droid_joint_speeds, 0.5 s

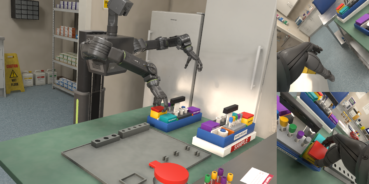R joints 105 41 -120 114 54 -67 96, 532 -156 89, -2 -1 -100, 98 -19 -2, 48, tips 13 8 105, 20 69 105, 5 69 105, -8 36 47, -18 35 43. L joints 128 87 -113 123 78 -72 37, 456 359 229, 0 0 -100, -100 0 0, 81, tips 13 10 103, 18 -89 104, 3 -90 105, -11 -90 102, -24 -88 86. Torso joints 726. Base. Camera 1218 -1386 552, -54 80 -27, 81 58 9

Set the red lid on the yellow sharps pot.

[0.00, 0.00, 0.00, 0.00, 0.00, 0.00, 0.00, 0.30, -0.001, -0.029, 0.000, 0.000, 0.017, 0.000, 0.000, 0.019, 0.001, 0.000, 0.000, 0.000, 0.000, 0.000, 0.000, 0.00, 0.00, 0.00, 0.00, 0.00, 0.00, 0.00, 0.00, 0.000, 0.000, 0.000, 0.000, 0.000, 0.000, 0.000, 0.000, 0.000, 0.000, 0.000, 0.000, 0.000, 0.000, 0.000, 0.000, 0.000, 0.000, 0.000]
